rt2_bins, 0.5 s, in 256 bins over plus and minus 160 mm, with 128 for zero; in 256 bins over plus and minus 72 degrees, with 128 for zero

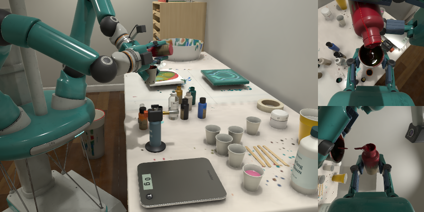R 563 193 311, 9 99 6, -16 -5 99, 34. L 525 179 230, 79 0 -62, 0 -100 -1, 47. Camera 1044 -456 473, -55 73 -41, 80 60 -1

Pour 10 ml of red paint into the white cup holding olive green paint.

0 128 128 128 128 128 128 170 128 128 128 128 128 128 136
